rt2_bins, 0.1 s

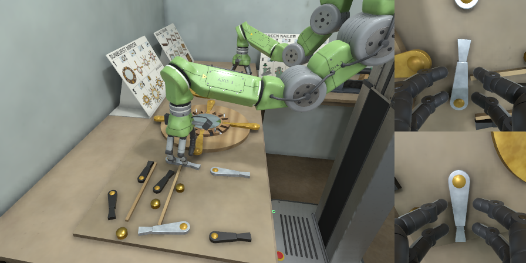R 389 -466 855, 0 0 -100, 97 -24 0, 31, tips 18 -23 146, 18 24 146, -18 23 147, -18 -23 146. L 546 245 856, 0 0 -100, 17 99 0, 31, tips 19 23 146, 18 -24 147, -18 -23 147, -18 23 146. Base. Camera 398 822 1304, 15 -84 -52, -98 -17 0

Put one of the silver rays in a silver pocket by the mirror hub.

0 128 128 128 128 128 128 193 128 128 128 128 128 128 128 128 128 128 128 128 128 128 126 128 128 128 193 128 128 128 128 128 128 128 128 128 128 128 128 128 128 128
